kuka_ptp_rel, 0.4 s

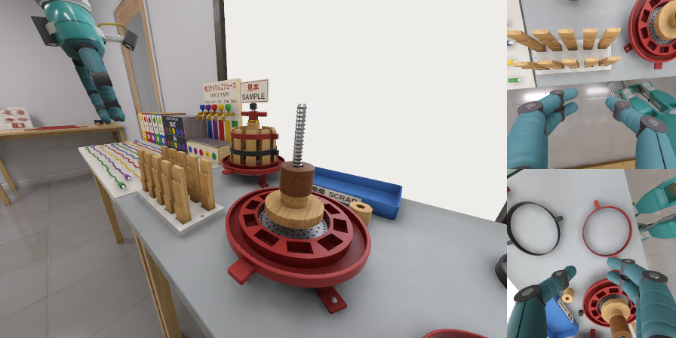R joints 99 63 -71 117 103 -90 -69, 386 -144 213, 0 0 -100, -82 57 0, 44, tips 0 -31 145, 12 30 146, -12 30 147. L joints 16 111 0 111 -63 81 -87, 362 414 246, 9 -13 -99, -36 -93 9, 40, tips 0 29 145, 12 -28 146, -12 -28 146. Torso joints 479. Base. Head 27 20. Camera 191 42 254, 84 43 -34, 45 -89 0

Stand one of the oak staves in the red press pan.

R: PTP_REL {A1 0.11, A2 0.07, A3 0.07, A4 0.10, A5 0.05, A6 -0.05, A7 0.08}
R: GRIP(45.0)
L: PTP_REL {A1 26.09, A2 -8.89, A3 -24.86, A4 -2.78, A5 -4.20, A6 2.96, A7 -16.65}
L: GRIP(39.9)
